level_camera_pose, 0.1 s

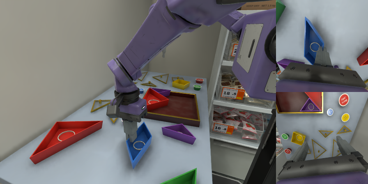R 94 155 880, 0 100 0, -100 0 10, 94. L -16 315 380, 8 100 -4, -87 9 49, 2. Base. Camera 355, 1 40 92, 100 -1 0
R523539470500600500400500510094 L496579345508600496413509549002 B500500500

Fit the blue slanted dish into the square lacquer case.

R524539470 L499568348508600496413509548000
